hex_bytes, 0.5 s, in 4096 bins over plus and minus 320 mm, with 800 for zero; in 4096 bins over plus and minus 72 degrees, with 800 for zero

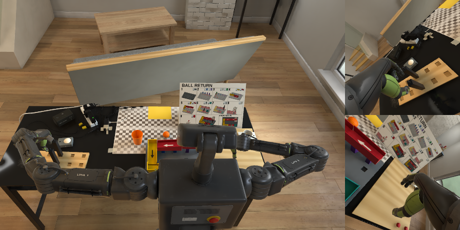R 373 1090 814, 16 99 -2, -3 3 100, 73, tips 15 3 125, 24 91 125, 6 90 125, -10 40 66, -22 40 59. L -586 1068 801, 0 100 1, 0 1 -100, 19, tips 15 -23 124, 15 -70 125, 7 -43 74, -10 -40 66, -22 -39 59. Base. Camera 1247, 3 71 70, 100 -5 0

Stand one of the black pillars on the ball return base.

55C89568D7F58D17F73E08008008008008008008008008008008008008047FA80A7FE802801800800800CDB800800800800800800800800800800800800800800800800800800
